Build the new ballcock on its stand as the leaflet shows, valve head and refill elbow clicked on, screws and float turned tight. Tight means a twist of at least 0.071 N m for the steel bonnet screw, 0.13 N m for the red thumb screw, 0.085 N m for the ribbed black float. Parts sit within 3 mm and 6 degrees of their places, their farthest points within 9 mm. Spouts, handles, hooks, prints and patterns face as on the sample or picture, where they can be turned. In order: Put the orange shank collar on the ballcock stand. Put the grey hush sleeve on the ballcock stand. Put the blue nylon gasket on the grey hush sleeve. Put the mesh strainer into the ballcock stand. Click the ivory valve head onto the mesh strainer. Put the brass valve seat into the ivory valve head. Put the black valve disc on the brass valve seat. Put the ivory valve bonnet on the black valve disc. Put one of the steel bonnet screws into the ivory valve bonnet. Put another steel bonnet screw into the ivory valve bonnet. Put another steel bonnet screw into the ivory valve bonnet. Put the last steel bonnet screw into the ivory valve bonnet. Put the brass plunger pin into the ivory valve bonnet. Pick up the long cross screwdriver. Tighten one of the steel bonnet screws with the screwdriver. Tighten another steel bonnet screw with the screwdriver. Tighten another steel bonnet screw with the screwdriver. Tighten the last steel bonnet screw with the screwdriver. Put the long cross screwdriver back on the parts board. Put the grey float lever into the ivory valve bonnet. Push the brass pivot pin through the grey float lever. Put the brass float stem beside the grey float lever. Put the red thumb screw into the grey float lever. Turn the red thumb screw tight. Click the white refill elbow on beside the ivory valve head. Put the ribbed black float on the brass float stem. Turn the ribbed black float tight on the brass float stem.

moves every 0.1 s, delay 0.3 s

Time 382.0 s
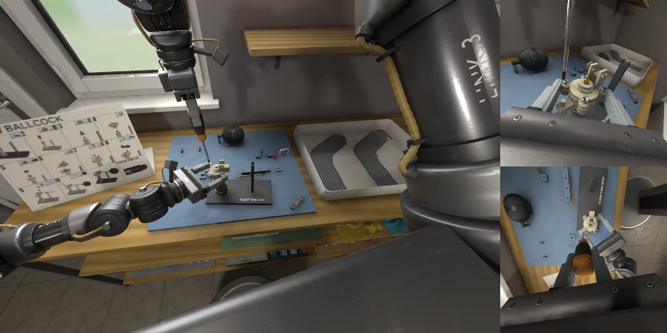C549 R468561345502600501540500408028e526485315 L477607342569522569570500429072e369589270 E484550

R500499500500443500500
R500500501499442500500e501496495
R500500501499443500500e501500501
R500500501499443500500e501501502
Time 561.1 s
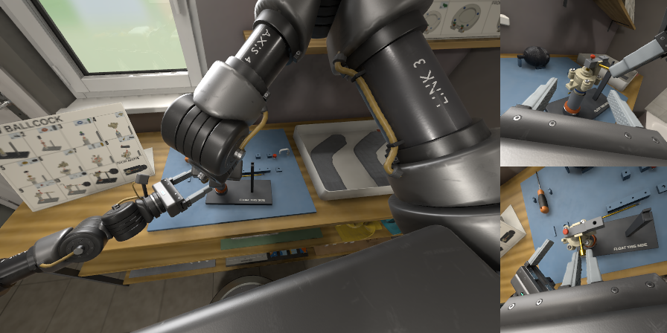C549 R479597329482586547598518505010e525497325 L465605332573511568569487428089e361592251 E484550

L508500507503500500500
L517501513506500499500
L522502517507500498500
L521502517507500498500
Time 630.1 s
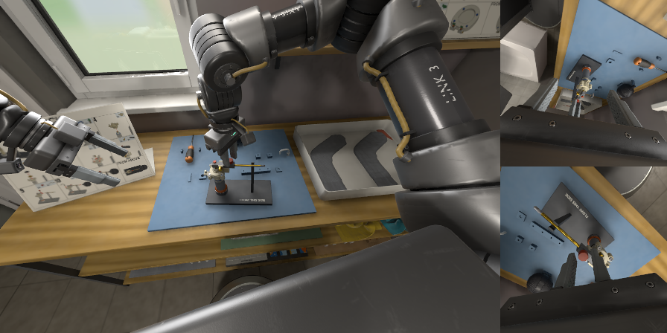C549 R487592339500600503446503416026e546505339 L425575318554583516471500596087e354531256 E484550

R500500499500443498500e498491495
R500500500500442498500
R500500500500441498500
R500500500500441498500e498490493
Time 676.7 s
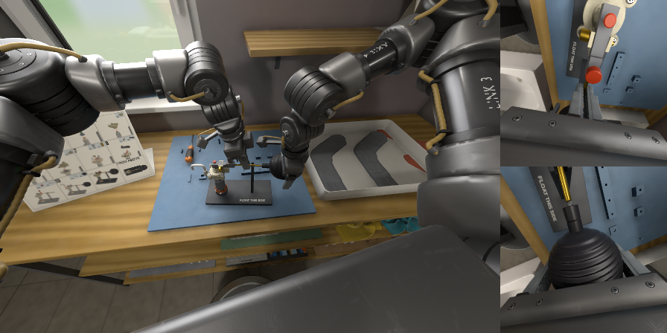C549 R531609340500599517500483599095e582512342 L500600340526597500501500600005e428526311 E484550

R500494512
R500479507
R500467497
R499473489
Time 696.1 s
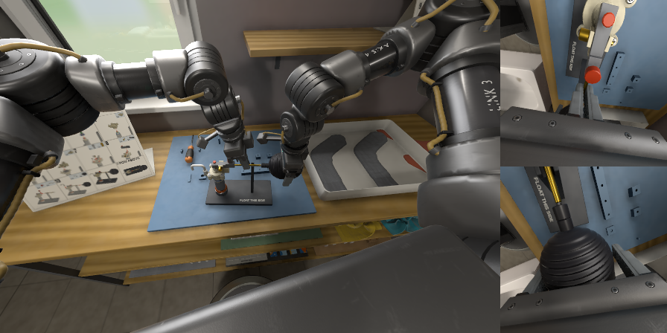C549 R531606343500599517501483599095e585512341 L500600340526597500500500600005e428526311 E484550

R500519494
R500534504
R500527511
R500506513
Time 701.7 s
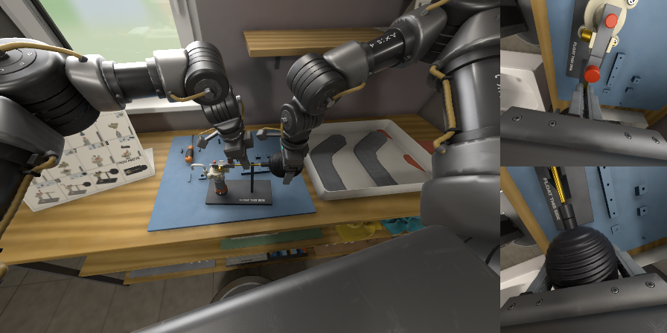C549 R531605341500600509501491600088e585509340 L500600340525597500500500600005e428526311 E484550

hold
R499500499499500500500
hold
hold
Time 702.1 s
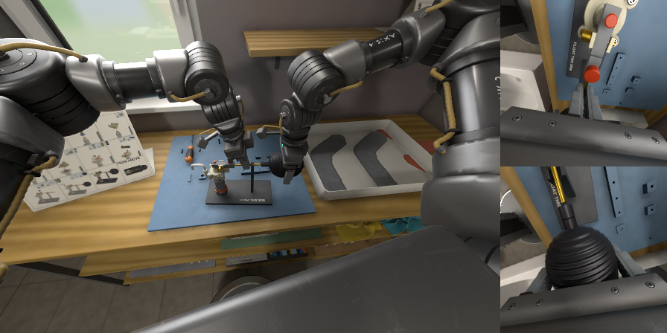C549 R531606340500600501501499600088e587511340 L500600340525597500500500600005e428526311 E484550

R500499499493499500500 L500500500
R500499497487500500500
R499499495483500500500
R499499495483500500500
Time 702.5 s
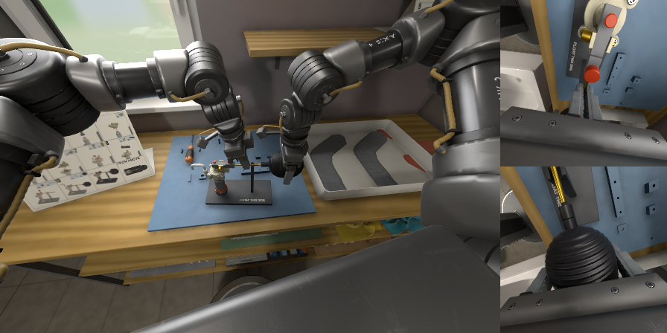C549 R531606340500600500501500600088e587511341 L500600340525597500500500600005e428526312 E484550

R499499495483500500500
R499499496484500500500
R499498496483500500500e493507505
R499498496484500500500e492504504
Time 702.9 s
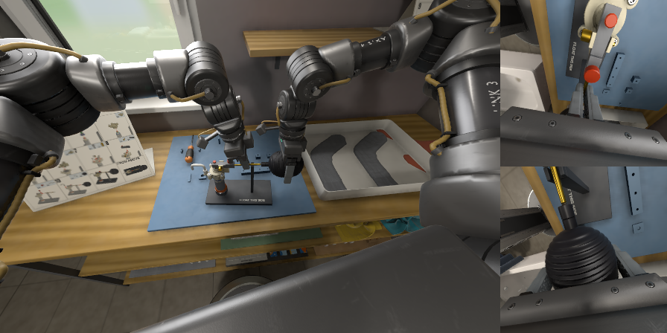C549 R531605338500597477501523597088e588514342 L500600340525597500500500600005e428526311 E484550

R499499497490500500500
hold
hold
hold
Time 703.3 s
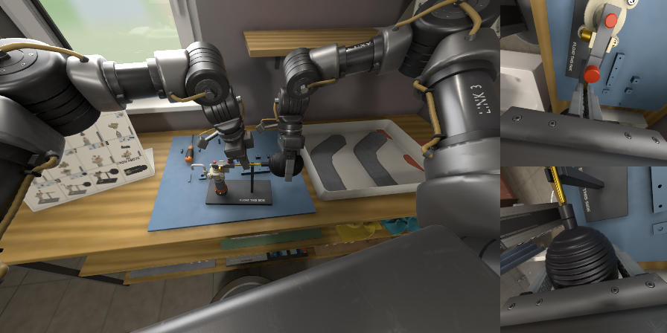C549 R531605337500589455501545589088e585517343 L500600340525597500499500600005e429526311 E484550

R500500500500499500515 L500499499500501499517
hold
hold
hold
R500500500
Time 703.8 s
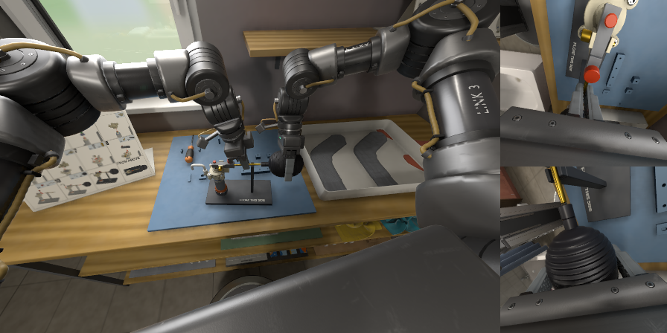C549 R531605337500589455501545589088e585517344 L500600340525597500500500600009e429526311 E484550

hold
hold
hold
L500500500
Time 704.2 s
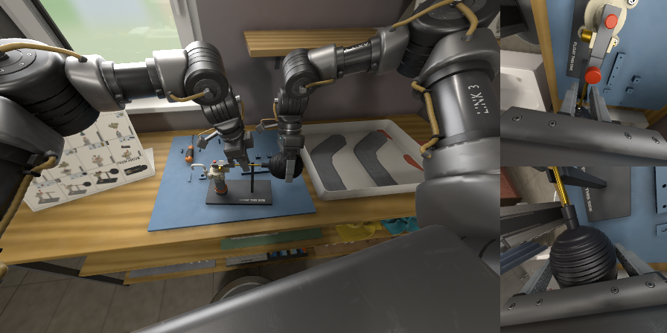C549 R531605337500589455500545589103e585517344 L500600340526597500500500600022e428526312 E484550

hold
R501500499
hold
hold
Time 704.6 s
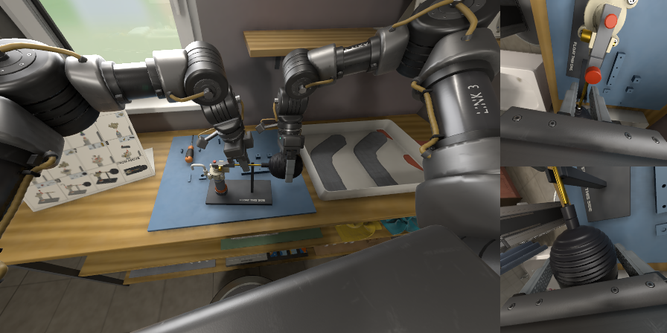C549 R531605337500589455500545589103e584517344 L500600340526597500500500600022e428526312 E484550

hold
R499491504 L497488500
R500482508 L493476498e495481494
R500475512 L489468489e488473490
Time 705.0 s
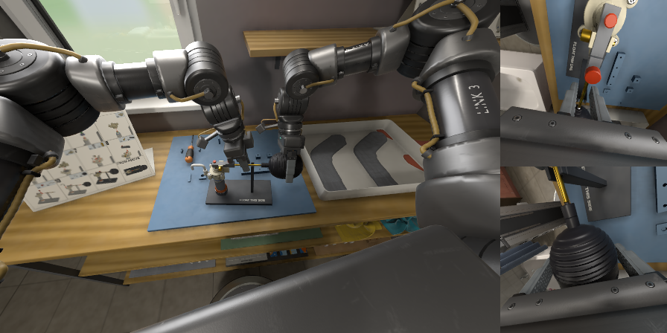C549 R531605336500589455500545589103e585517344 L500600340526597500500500600022e428526312 E484550

R500473512 L487467478e482468486
R499470514 L486467469e478471485
R499469514 L485469465e477475485
R500465511499500500500e488471487 L487473468
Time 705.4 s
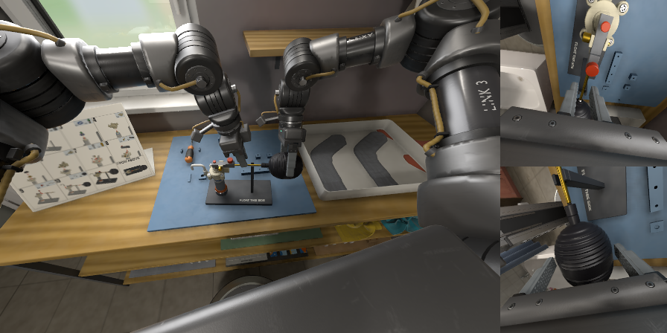C549 R531599339500589455500545589103e584513342 L498592338526597500500500600022e425520309 E484550

R500462506e489468483 L490479476
R500457502e489466480 L494488486
R500455499e487464477 L498496494
R500455499e485464475
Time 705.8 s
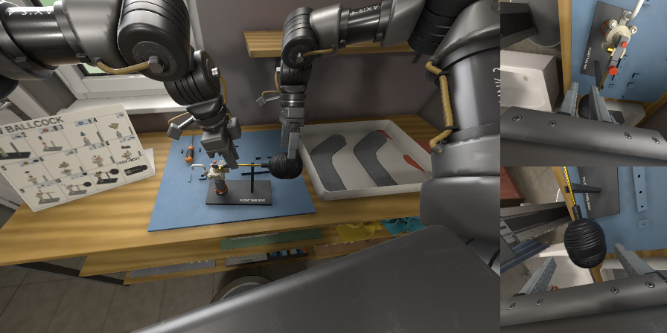C549 R531586345500589455500545589103e580504339 L492580326526597500500500600022e416509303 E484550

R500457499e483467475
R500463499e482472476
R500472499e483477478
R500484499e489487486
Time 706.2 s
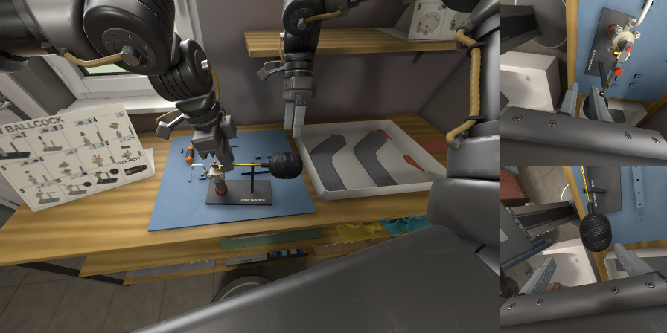C549 R531568345500589454500546589103e575489329 L491577322526597500500500600022e414507301 E484550

R500494500500500500500
hold
hold
hold
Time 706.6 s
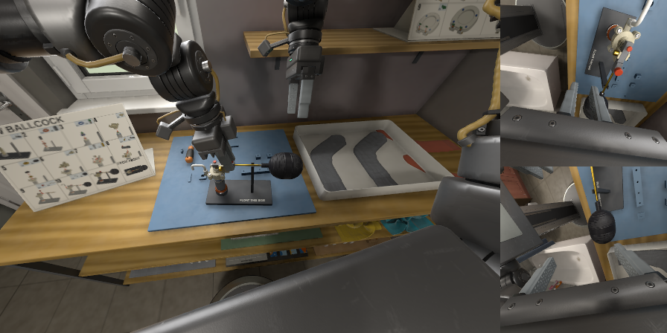C549 R531555345500589455500545589103e569480321 L491577322526597500500500600022e414508302 E484550

hold
hold
hold
hold
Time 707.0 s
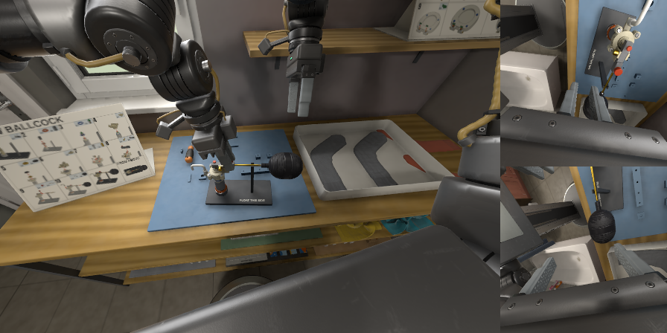C549 R531555345499589454500546589103e568480321 L491577322526597500500500600022e414507301 E484550

hold
R500500499
hold
hold
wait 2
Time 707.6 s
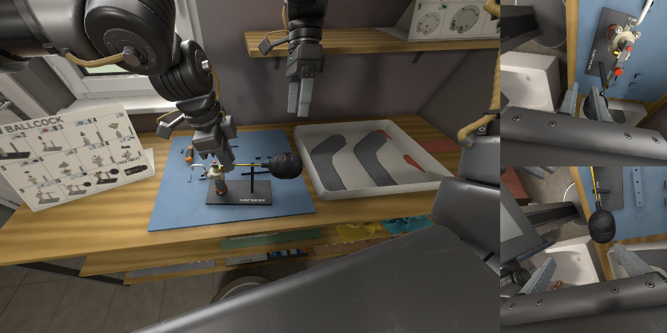C549 R531556345500589455500545589103e569480321 L491577322526597500500500600022e414507301 E484550

hold
hold
hold
hold
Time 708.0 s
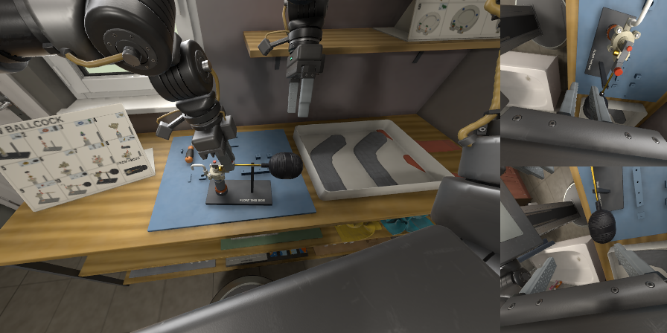C549 R531556345500589455500545589103e569480321 L491577322526597500500500600022e414507301 E484550

hold
hold
hold
hold
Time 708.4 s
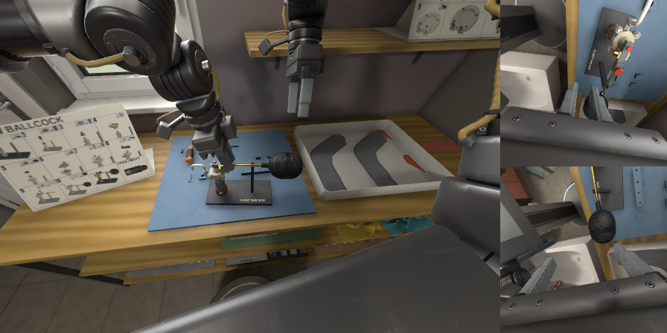C549 R531556345500589455500545589103e569480321 L491577322526597500500500600022e414507302 E484550

done
